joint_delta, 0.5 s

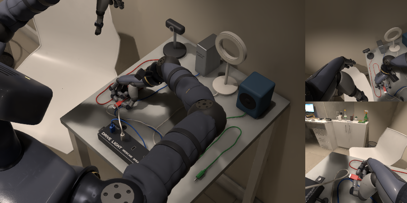R joints 81 14 -106 59 -35 56 140, 524 48 -2, -53 18 -83, 31 95 1, 8, tips 18 30 106, 18 63 108, 6 43 74, -10 40 66, -21 39 60. L joints 92 18 -52 97 56 -115 59, 546 58 337, 0 0 -100, -100 0 0, 96, tips 15 12 123, 21 -106 124, 4 -106 125, -13 -107 122, -28 -104 102. Torso joints 575. Camera -233 -465 1090, 57 30 -77, 43 -90 -2

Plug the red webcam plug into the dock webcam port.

R497499500497500501499492t500509498i502488496m500500498r500500499l500500499 L500500500499500501499500
